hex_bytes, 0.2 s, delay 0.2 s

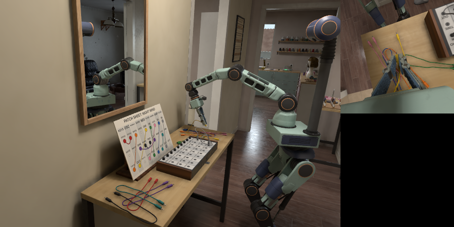R 270 540 1685, 39 89 -22, -50 0 -87, 11. Base. Camera 1450, 1 28 96, 100 -3 0

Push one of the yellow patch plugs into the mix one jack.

79A81C6CE809649809FFF800800800
